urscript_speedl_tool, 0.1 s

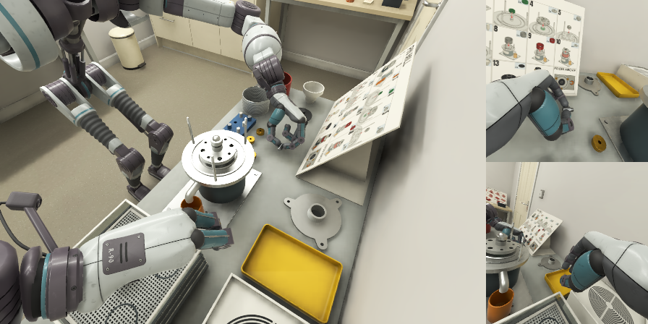R -62 360 134, 36 88 32, 89 -43 16, 15, tips 21 40 153, 30 76 154, 6 75 154. L 123 512 475, -26 71 -65, -90 7 44, 1, tips 24 -42 134, 27 -70 136, 9 -55 79. Base. Camera 540, 0 77 63, 100 -1 0

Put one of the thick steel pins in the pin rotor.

speedl(in_tool([0.000, 0.000, 0.000, 0.00, 0.00, 0.00]), a=5) # right
rq_move(223) # right
set_thumb([0.000, 0.000, 0.000]) # right
set_index([0.000, 0.000, 0.000]) # right
set_middle([0.000, 0.000, 0.000]) # right
speedl(in_tool([0.025, 0.055, -0.050, -0.14, -0.53, 0.22]), a=5) # left
rq_move(255) # left
set_thumb([0.000, 0.000, 0.000]) # left
set_index([0.007, 0.012, -0.006]) # left
set_middle([0.000, 0.000, 0.000]) # left
set_base([0.000, 0.000, 0.00])
